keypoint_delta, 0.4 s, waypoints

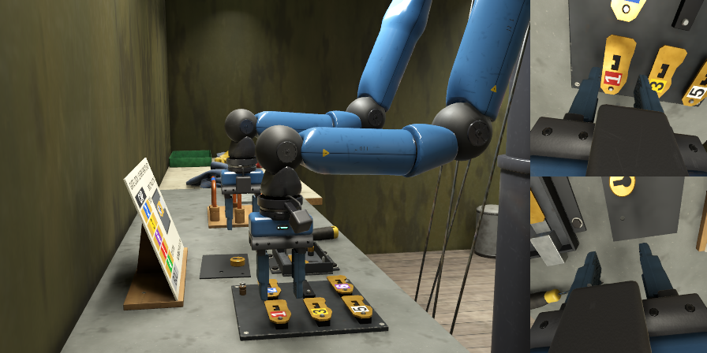R -54 279 1174, 0 100 0, -99 0 -12, 50. L 21 298 800, 0 100 1, 99 0 12, 44. Base. Camera 356, 0 14 99, 100 1 0

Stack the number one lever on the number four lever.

R501500501499500499499500499 L498500493505501500496501499 B500500500
